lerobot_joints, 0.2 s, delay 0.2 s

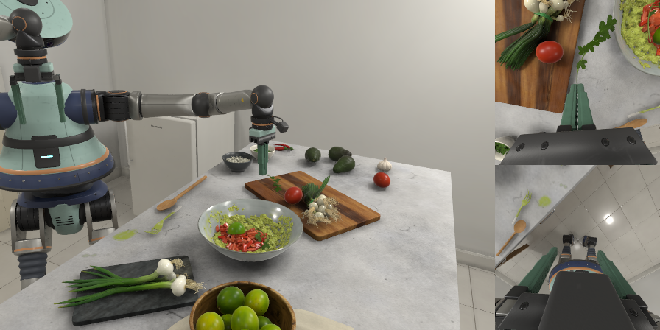R joints 137 2 -96 75 -43 98 -106, 345 43 312, 0 0 -100, 0 -100 0, 80. L joints 92 75 -73 56 -101 102 9, 408 634 127, 6 4 -100, 50 -87 0, 1. Torso joints 343. Camera 1399 223 575, -87 32 -37, 33 94 3
{"right_j1.pos": 137.2, "right_j2.pos": 1.8, "right_j3.pos": -96.4, "right_j4.pos": 74.5, "right_j5.pos": -43.3, "right_j6.pos": 98.3, "right_j7.pos": -106.5, "right_grip.pos": 100, "left_j1.pos": 92.4, "left_j2.pos": 75.1, "left_j3.pos": -73.3, "left_j4.pos": 56.0, "left_j5.pos": -101.2, "left_j6.pos": 102.2, "left_j7.pos": 9.1, "left_grip.pos": 2, "t1.pos": 342.6}

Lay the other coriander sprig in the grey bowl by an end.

{"right_j1.pos": 137.1, "right_j2.pos": 1.8, "right_j3.pos": -96.4, "right_j4.pos": 74.5, "right_j5.pos": -43.3, "right_j6.pos": 98.3, "right_j7.pos": -106.5, "right_grip.pos": 100, "left_j1.pos": 90.9, "left_j2.pos": 68.8, "left_j3.pos": -72.1, "left_j4.pos": 58.1, "left_j5.pos": -101.5, "left_j6.pos": 99.7, "left_j7.pos": 34.8, "left_grip.pos": 0, "t1.pos": 342.6}
